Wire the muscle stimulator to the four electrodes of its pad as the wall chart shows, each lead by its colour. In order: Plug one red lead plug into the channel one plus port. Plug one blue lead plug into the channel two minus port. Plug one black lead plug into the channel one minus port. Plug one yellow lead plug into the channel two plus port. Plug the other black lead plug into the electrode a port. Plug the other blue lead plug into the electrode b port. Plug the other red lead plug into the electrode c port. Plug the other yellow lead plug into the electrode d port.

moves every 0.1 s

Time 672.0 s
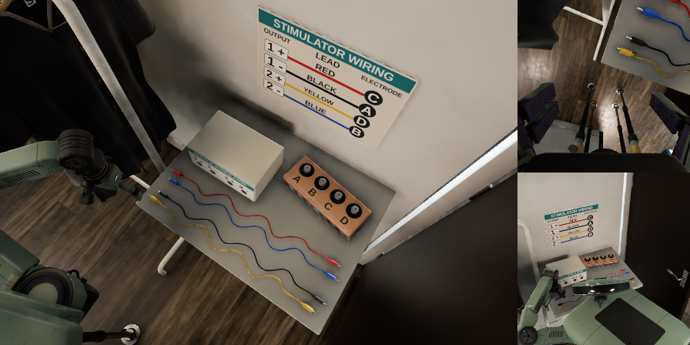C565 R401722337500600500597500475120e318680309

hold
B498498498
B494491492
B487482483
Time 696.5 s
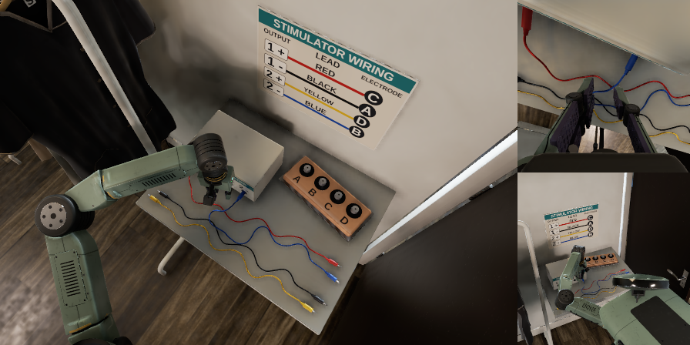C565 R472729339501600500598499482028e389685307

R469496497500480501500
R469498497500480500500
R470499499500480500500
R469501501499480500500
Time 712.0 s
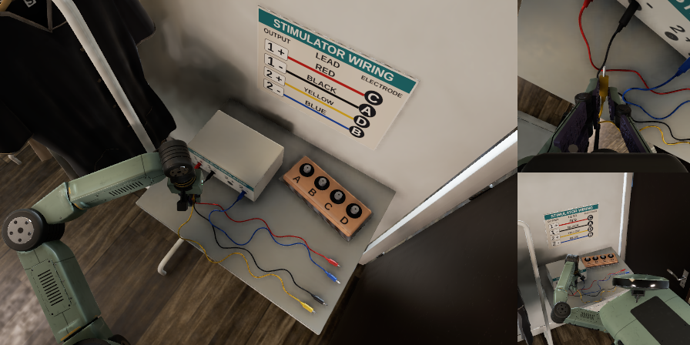C565 R455734337500600500600500494011e372690301

R529501498500519500500
R528505501500520500500
R526509505500520499500
R522513510500520499500
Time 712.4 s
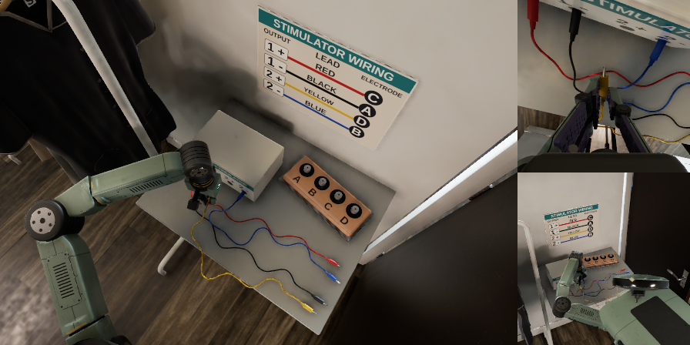C565 R466736338500600499594500466011e382692307

R518516515501520499500
R513517516501517500500
R510517515501514500500
R506512510500509500500
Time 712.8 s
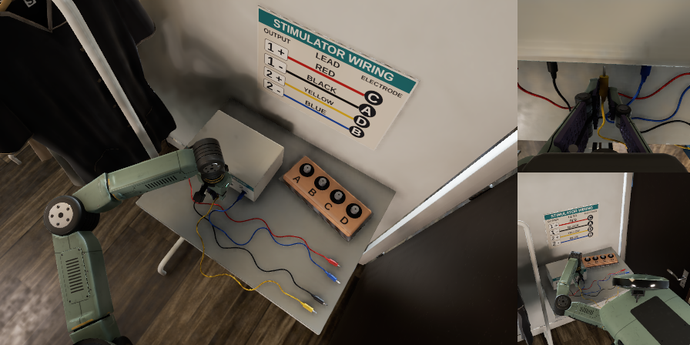C565 R471743345500600500584500446011e388697311

R503506504
hold
R500499500501500500500
hold
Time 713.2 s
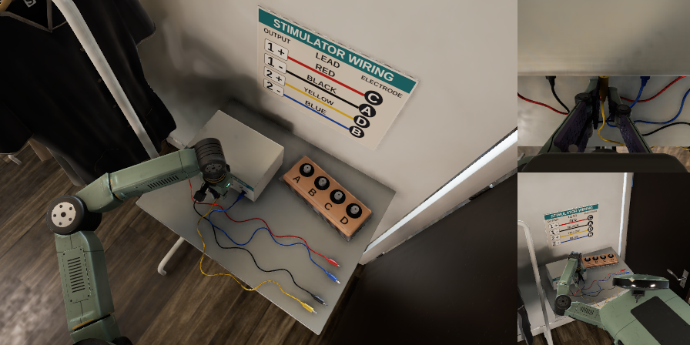C565 R471744345500600500583500444011e389698311

R500500501
R501500502
R502500504
R503500505
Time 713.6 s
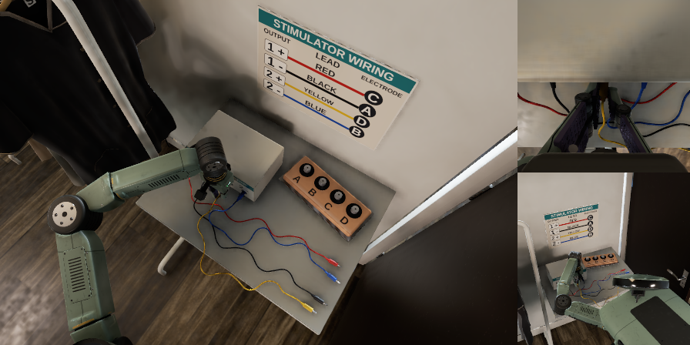C565 R472744346500600500583500444011e390698311

R503500505
R504500505
R504499505
R504499506
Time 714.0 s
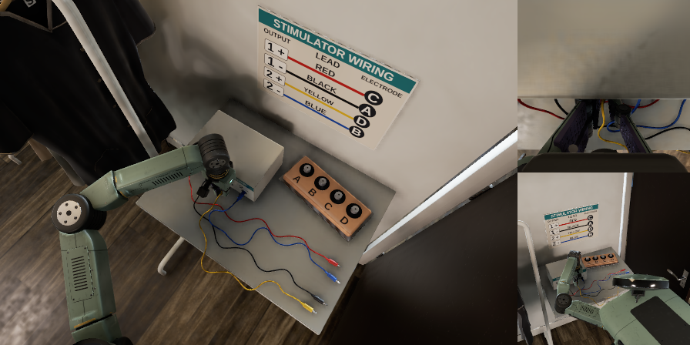C565 R473744348500600500583500444011e392698312

R505499508
R507500511
R507500510
hold
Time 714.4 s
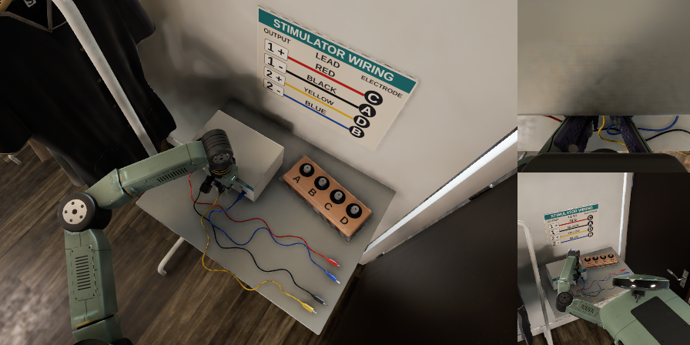C565 R475744350499600498583500444011e395698313

R502500504
R500500501
R499500499
hold
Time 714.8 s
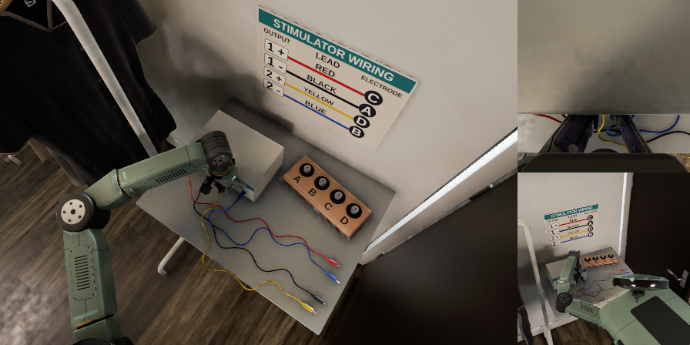C565 R475744350500600500583500444011e394698313

hold
R499499500500500500517
hold
hold
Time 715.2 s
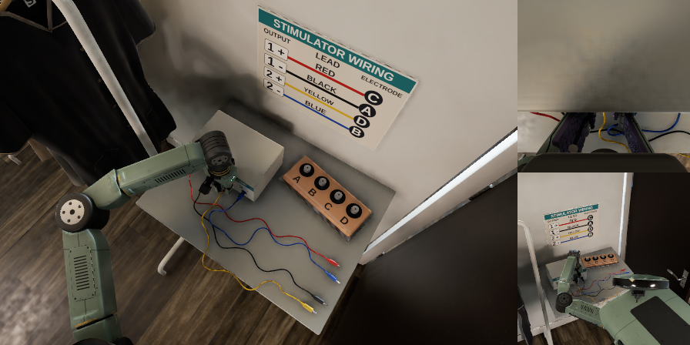C565 R475744350500600500583500444022e394698313

hold
hold
hold
R500498499
R501487497499499500500
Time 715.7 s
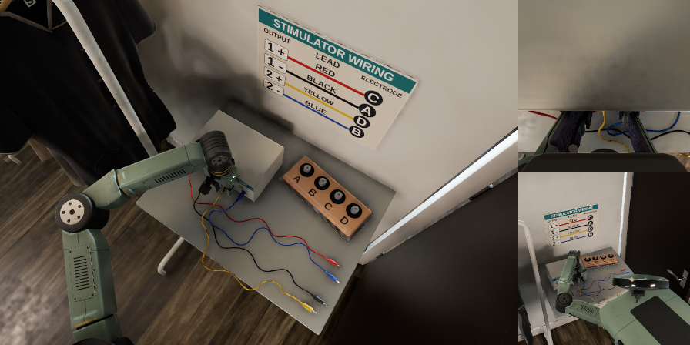C565 R475743350500600500583500444028e394698313

R502474494498498499500
R506464490494495495500
R511463485489492492500
R519465481486491491500e509492500
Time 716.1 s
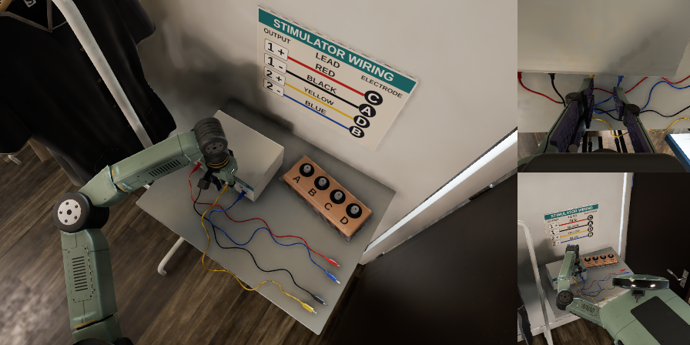C565 R478729345508599490587488452028e395694312

R525470478485490491500
R529475475485490491500
R532479474485490491500
R534483474486490490500
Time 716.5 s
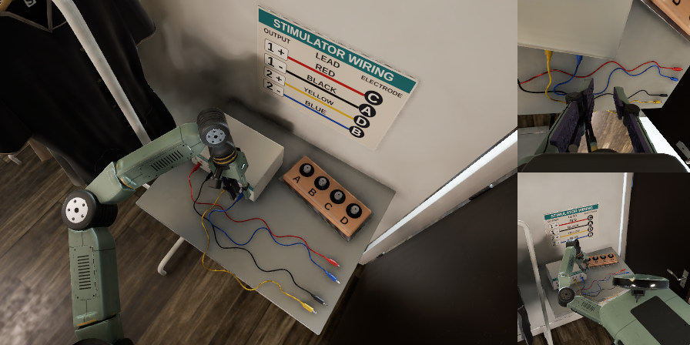C565 R490718335523593472590468469028e400693313

R535485473485489490500
R535485472485489490500
R535486472485490490500
R534487472486490490500
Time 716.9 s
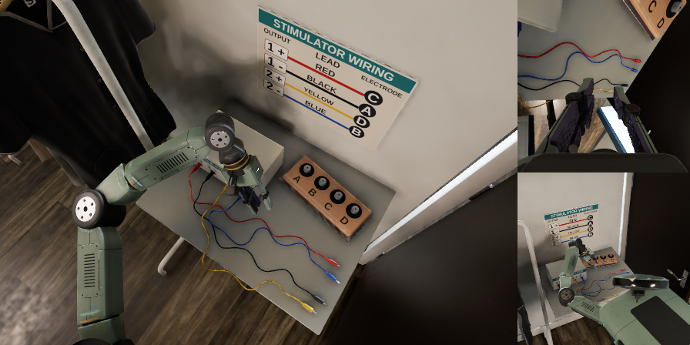C565 R505712324541582459587452491028e404697315

R534487472486490490500e503511503
R534487471485490490500e500511502
R534487471485489490500e502513503
R534488472485489490500e501517503
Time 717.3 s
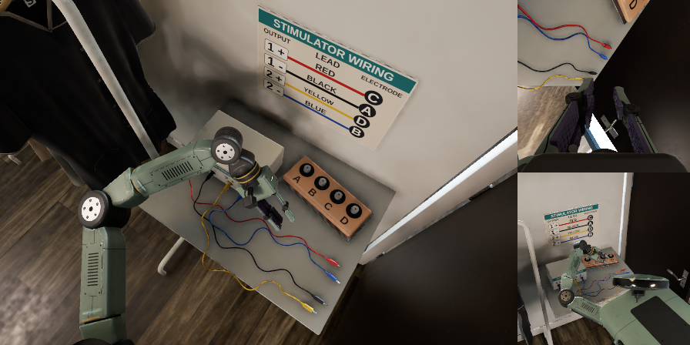C565 R517708314555568452581442511028e405702316

R534487472485490490500
R534488472486490490500
R534488471486489489500
R534488472486489489500
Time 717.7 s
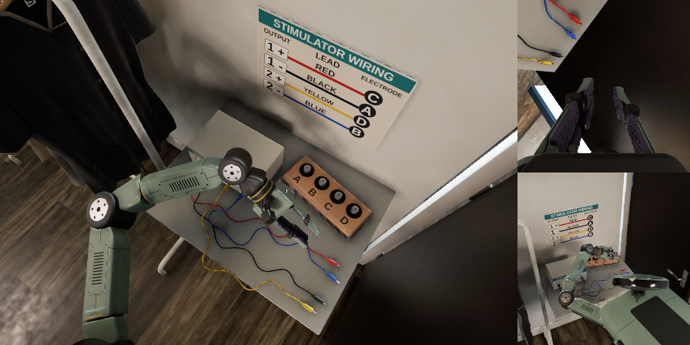C565 R533702300573546450567436538028e407708317

R534488472485489490500
R534488472485490490500
R533489472486490490500e508505501
R528490476488491491500e506498500
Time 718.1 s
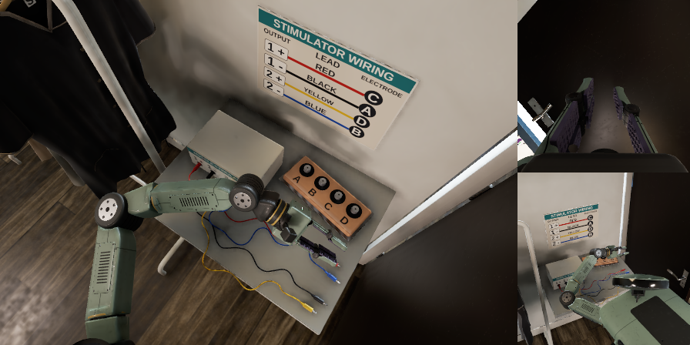C565 R547697289585526453552438559028e410712318

R522492481491492493500e505496500
R512496490495495496500e504498500
Re502499500
R500501500500500499500
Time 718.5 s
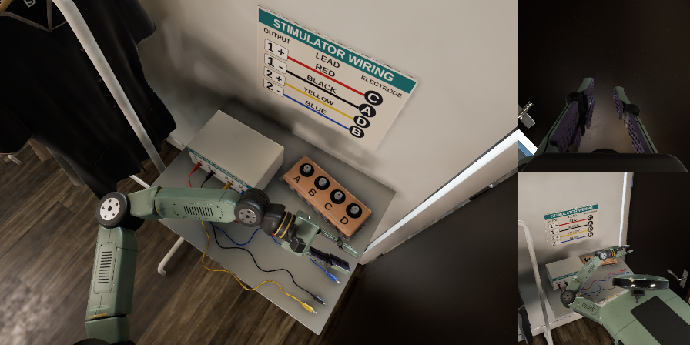C565 R552695286588519457545440566028e412711318

hold
hold
hold
R500499499499500500500
R502495496498500499500e501497500
